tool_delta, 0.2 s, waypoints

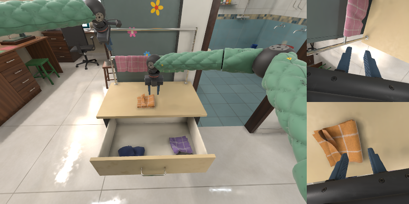R 3 482 679, -1 100 0, 100 1 5, 45. L -254 212 774, -2 83 56, 2 56 -83, 28. Base. Head 0 39. Camera 1361, 0 64 77, 100 0 0

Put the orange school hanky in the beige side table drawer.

R497495517501500503497 L500500500 B500500500
